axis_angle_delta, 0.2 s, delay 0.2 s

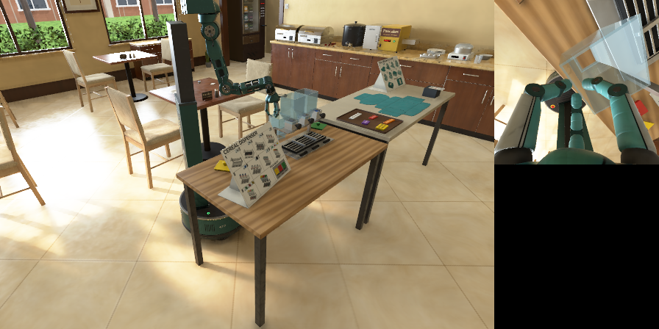R 454 -98 889, 5 -16 -99, -66 -75 9, 20, tips 0 -17 152, 17 10 152, -15 9 152. Base. Camera -320 -1831 1613, 27 82 -51, 95 -32 -2

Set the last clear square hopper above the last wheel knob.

position: 0.0 0.0 -1.5; rotation: -0.16 -0.97 0.21 0.2; gripper: 0.5; thumb: 0.0 0.8 0.0; index: -0.6 -0.4 0.0; middle: 0.7 -0.4 0.0
base: 0.0 0.0 0.0
